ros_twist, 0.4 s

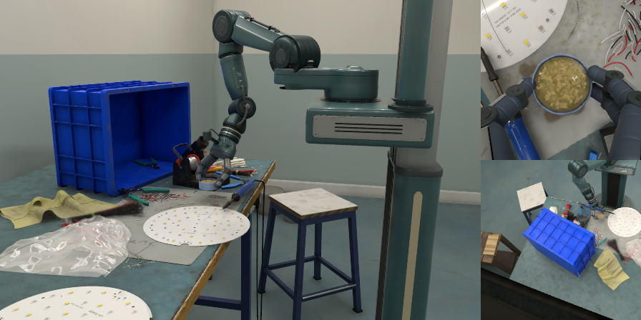R 423 18 55, 28 50 -82, 87 -49 1, 46, tips 0 -30 122, 10 30 123, -10 31 123. Camera 84 1137 397, 21 -95 -24, -98 -22 0

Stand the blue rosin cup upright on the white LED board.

twist: {linear: {x: 0.000, y: 0.007, z: 0.001}, angular: {x: 0.00, y: 0.00, z: 0.00}}
gripper: {position: 0.032}
thumb: {thumb_x: 0.000, thumb_y: -0.002, thumb_z: 0.003}
index: {index_x: 0.000, index_y: 0.003, index_z: 0.001}
middle: {middle_x: 0.000, middle_y: 0.003, middle_z: 0.003}
